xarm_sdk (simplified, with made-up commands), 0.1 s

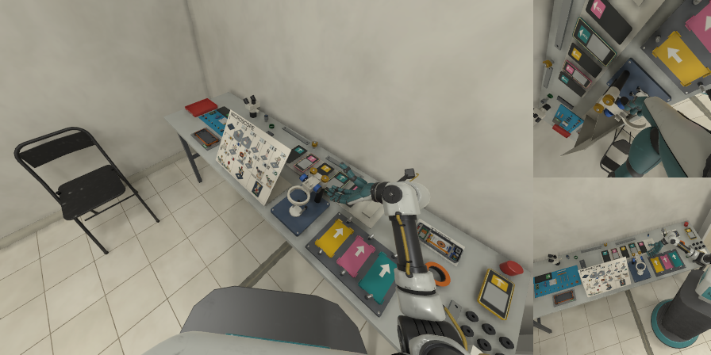R 536 -195 267, 63 77 0, 4 -3 -100, 96, tips 15 -18 119, 21 111 120, 4 112 121, -12 116 116, -28 113 96. Base. Camera 68 4 783, 65 7 -76, 10 -99 0
arm.set_servo_cartesian([535.8, -194.6, 266.6, -89.9, -2.7, -39.2])
arm.set_gripper_position(850)
arm.move_thumb(14.9, -18.3, 119.0)
arm.move_index(20.7, 111.2, 119.6)
arm.move_middle(4.1, 112.5, 120.6)
arm.move_ring(-12.4, 116.2, 115.9)
arm.move_little(-28.1, 113.1, 95.9)
base.move(0.0, 0.0, 0.0)

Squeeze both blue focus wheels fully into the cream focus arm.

arm.set_servo_cartesian([540.3, -191.1, 276.2, -89.9, -9.4, -32.2])
arm.move_thumb(14.9, -19.3, 119.0)
arm.move_index(21.3, 114.8, 118.8)
arm.move_middle(4.1, 115.2, 120.2)
arm.move_ring(-12.5, 115.8, 116.0)
arm.move_little(-27.8, 113.1, 95.9)
base.move(0.1, 0.1, 0.0)
